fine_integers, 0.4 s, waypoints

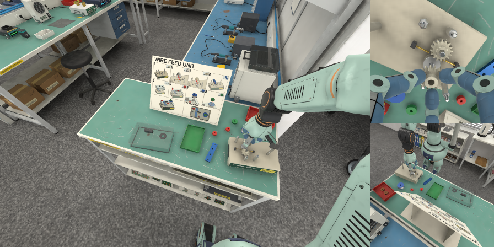R 430 65 943, 0 1 -100, -10 100 1, 21, tips 0 -18 145, 16 9 145, -17 9 145. Base. Camera 41 232 1525, 55 18 -82, 31 -95 0
42963,6516,94345,-1564,31356,105,2113,0,-1805,14547,1632,906,14542,-1659,921,14538,0,0,0

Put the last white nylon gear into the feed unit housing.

42921,6644,94169,-1419,31346,95,626,0,-1482,14422,1151,714,14324,-1140,652,14320,4,-1,0
